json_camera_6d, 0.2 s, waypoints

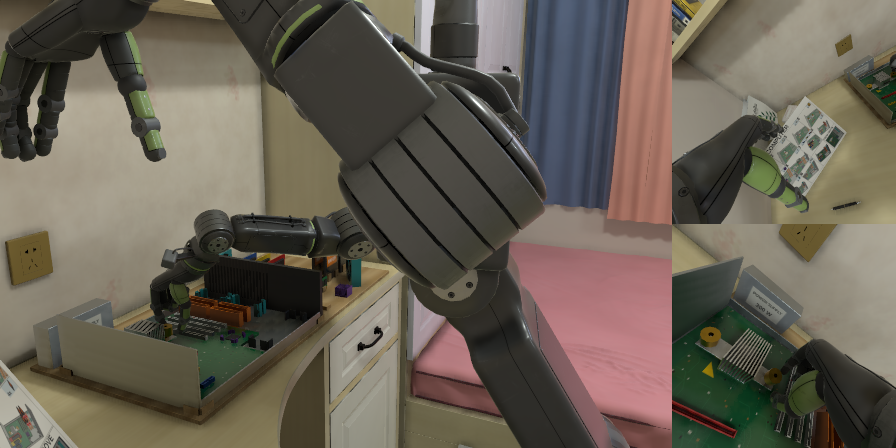R -322 196 1153, 1 97 25, -89 -11 44, 17, tips 15 25 124, 15 70 126, 7 44 74, -10 40 66, -22 39 59. L -207 -67 499, 1 96 26, 96 6 -27, 96, tips 15 12 123, 21 -106 124, 4 -106 125, -13 -107 122, -28 -104 102. Base. Camera 531, -1 -97 -25
{"right": {"position": [-0.322, 0.196, 1.153], "rotation": [-0.450, 0.222, -0.865, -0.893, -0.105, 0.438], "gripper": 0.017, "thumb": [0.015, 0.025, 0.124], "index": [0.015, 0.070, 0.126], "middle": [0.007, 0.044, 0.074], "ring": [-0.010, 0.040, 0.066], "little": [-0.022, 0.039, 0.059]}, "left": {"position": [-0.207, -0.067, 0.499], "rotation": [0.273, -0.255, 0.927, 0.962, 0.063, -0.266], "gripper": 0.096, "thumb": [0.015, 0.012, 0.123], "index": [0.021, -0.106, 0.124], "middle": [0.004, -0.106, 0.125], "ring": [-0.013, -0.107, 0.122], "little": [-0.028, -0.104, 0.102]}, "base": [0.000, 0.000, 0.000]}

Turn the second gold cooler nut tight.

{"right": {"position": [-0.343, 0.198, 1.145], "rotation": [-0.456, 0.223, -0.861, -0.890, -0.106, 0.444], "gripper": 0.017, "thumb": [0.015, 0.024, 0.124], "index": [0.016, 0.069, 0.126], "middle": [0.007, 0.044, 0.074], "ring": [-0.010, 0.040, 0.066], "little": [-0.021, 0.039, 0.059]}, "left": {"position": [-0.208, -0.067, 0.499], "rotation": [0.273, -0.257, 0.927, 0.962, 0.061, -0.267], "gripper": 0.096, "thumb": [0.015, 0.012, 0.123], "index": [0.021, -0.106, 0.124], "middle": [0.004, -0.106, 0.125], "ring": [-0.013, -0.107, 0.122], "little": [-0.028, -0.104, 0.102]}, "base": [0.000, 0.000, 0.000]}
